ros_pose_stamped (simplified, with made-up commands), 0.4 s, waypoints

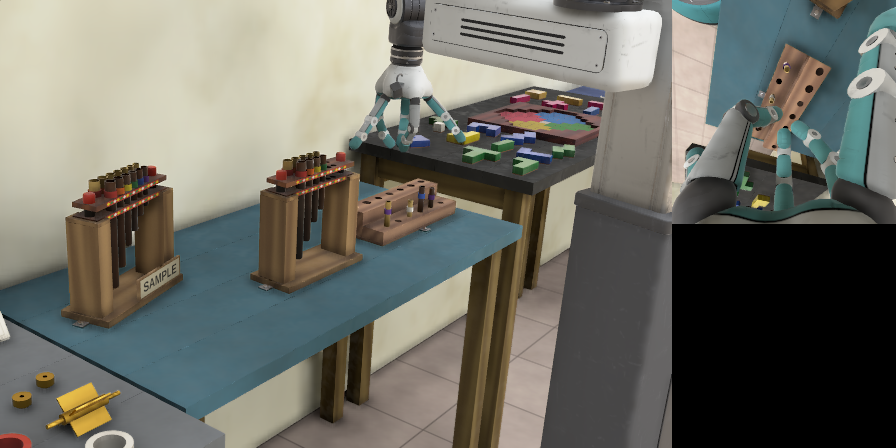R 563 -158 796, 0 1 -100, 96 -28 0, 18, tips 0 -17 146, 111 -36 131, 10 14 146, -10 14 146, -111 -36 130. Base. Camera -609 1001 1223, 71 -61 -34, -64 -77 5
pose: {position: {x: 0.5631, y: -0.1576, z: 0.7961}, orientation: {x: -0.801, y: -0.599, z: -0.002, w: 0.002}}
gripper: {position: 0.0178}
thumb: {thumb_x: 0.0000, thumb_y: -0.0166, thumb_z: 0.1459}
index: {index_x: 0.1107, index_y: -0.0358, index_z: 0.1312}
middle: {middle_x: 0.0100, middle_y: 0.0141, middle_z: 0.1459}
ring: {ring_x: -0.0098, ring_y: 0.0136, ring_z: 0.1461}
little: {little_x: -0.1113, little_y: -0.0362, little_z: 0.1304}
base: {forward: 0.0000, left: 0.0000, turn_left: 0.000}

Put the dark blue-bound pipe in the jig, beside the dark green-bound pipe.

pose: {position: {x: 0.5663, y: -0.2340, z: 0.7303}, orientation: {x: -0.857, y: -0.516, z: -0.003, w: 0.000}}
gripper: {position: 0.0183}
thumb: {thumb_x: 0.0000, thumb_y: -0.0176, thumb_z: 0.1469}
index: {index_x: 0.1127, index_y: -0.0366, index_z: 0.1291}
middle: {middle_x: 0.0100, middle_y: 0.0141, middle_z: 0.1469}
ring: {ring_x: -0.0098, ring_y: 0.0137, ring_z: 0.1471}
little: {little_x: -0.1133, little_y: -0.0362, little_z: 0.1294}
